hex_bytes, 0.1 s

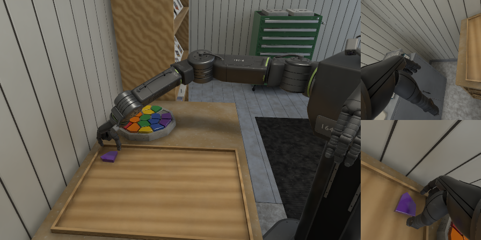R -258 528 720, 1 100 1, -93 1 37, 40, tips 13 3 105, 13 75 105, 5 37 62, -8 34 55, -18 33 50. L 274 246 340, 0 100 0, 77 0 64, 81, tips 13 10 103, 18 -89 104, 3 -90 105, -11 -90 102, -24 -88 86. Base. Camera 586, -1 51 86, 100 1 0

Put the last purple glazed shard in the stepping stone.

8077FF809800800800823800800800800800800800800800800800800800800800800800800800800800000800800800800800800800800800800800800800800800800800800
